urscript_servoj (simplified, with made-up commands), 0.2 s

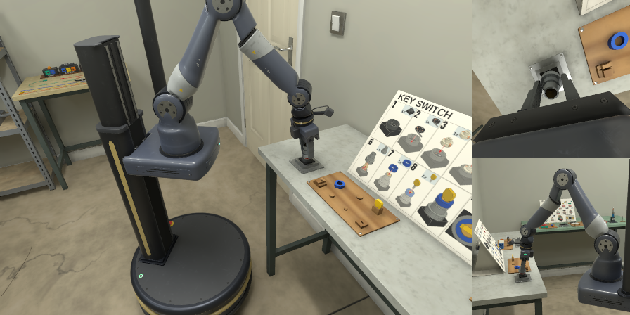R joints -3 39 97 8 34 -33, 515 39 858, 17 9 -98, 48 -88 0, 40. Torso joints 487. Base. Camera 492 -856 1417, -21 81 -55, 97 22 -6
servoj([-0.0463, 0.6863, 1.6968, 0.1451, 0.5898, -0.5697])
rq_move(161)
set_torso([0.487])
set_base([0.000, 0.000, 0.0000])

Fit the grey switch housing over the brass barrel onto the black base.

servoj([-0.0489, 0.6880, 1.6917, 0.1435, 0.5928, -0.5658])
rq_move(175)
